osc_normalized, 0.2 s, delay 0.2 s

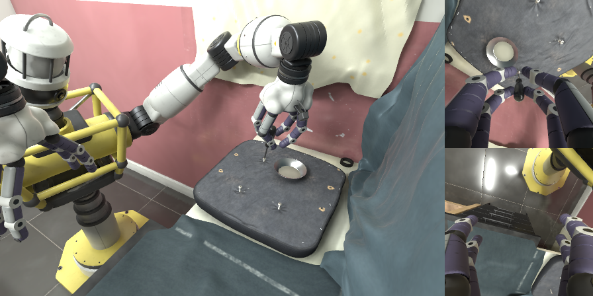R 479 -83 218, 0 0 -100, -58 81 0, 202, tips 29 -117 235, 29 116 235, -29 116 235, -29 -116 235. L 685 566 216, -19 12 -98, -45 -89 -2, 11, tips 29 19 235, 29 -18 235, -29 -22 235, -29 24 235. Camera 1106 -32 672, -62 53 -58, 65 76 0

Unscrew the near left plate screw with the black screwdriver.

[0.000, 0.000, 0.000, 0.000, 0.000, 0.000, -1.00, 0.000, 0.000, 0.000, 0.000, 0.000, 0.000, 0.000, 0.000, 0.000, 0.000, 0.000, 0.000, -0.055, -0.030, 0.006, -0.121, 0.073, -0.557, 0.88, 0.000, 0.000, 0.000, 0.000, 0.000, 0.000, 0.000, 0.000, 0.000, 0.000, 0.000, 0.000]
